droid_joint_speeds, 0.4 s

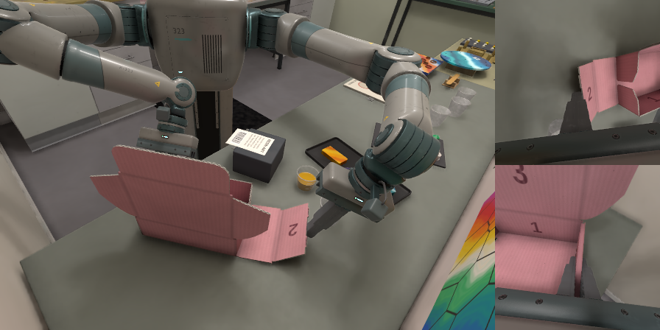R joints 107 17 -116 125 55 -91 129, 615 -83 32, 68 -20 -71, -28 -96 0, 9. L joints 94 38 -90 67 -68 88 -167, 717 258 51, -9 -34 -94, -26 -90 35, 0. Torso joints 558. Base. Camera 1047 75 550, -73 8 -68, 7 100 5

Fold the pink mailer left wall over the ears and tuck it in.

[0.00, 0.00, 0.00, 0.00, 0.00, 0.00, 0.00, 1.00, -0.10, 0.37, 0.17, 0.65, -0.10, -0.65, 0.33, 0.84, 0.000, 0.000, 0.000, 0.000]
